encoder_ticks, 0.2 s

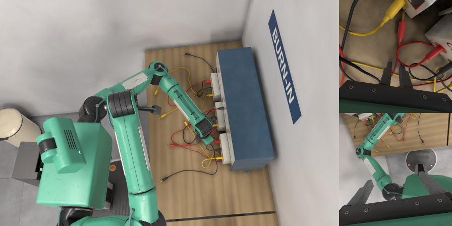R joints 128 -1 -60 83 -53 103 -83, 315 147 650, -3 26 -97, 11 -96 -26, 110. L joints 58 47 -75 100 67 -85 92, 565 253 17, 0 0 -100, 66 -75 0, 17. Torso joints 706. Base. Camera 529 -246 1611, -9 38 -92, 100 5 -8
3501,2035,1371,2989,1442,3217,1104,110,2709,2580,1193,3185,2815,1085,3100,17,706,0,0,2048

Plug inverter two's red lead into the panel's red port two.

3501,2035,1371,2989,1442,3217,1104,110,2704,2578,1191,3180,2810,1091,3098,17,706,0,0,2048
